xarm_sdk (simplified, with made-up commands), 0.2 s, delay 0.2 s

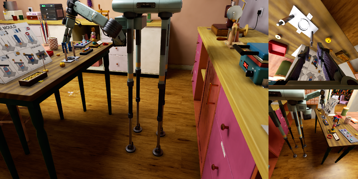R 538 261 1028, 28 24 -93, -67 74 0, 24. Base. Camera -243 1458 1285, 21 -88 -43, -97 -23 -1
arm.set_servo_cartesian([538.2, 261.1, 1027.7, -179.9, 21.6, -138.1])
arm.set_gripper_position(173)
base.move(0.0, 0.0, 0.0)

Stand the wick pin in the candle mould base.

arm.set_servo_cartesian([548.9, 367.2, 1024.1, -180.0, 27.3, -130.0])
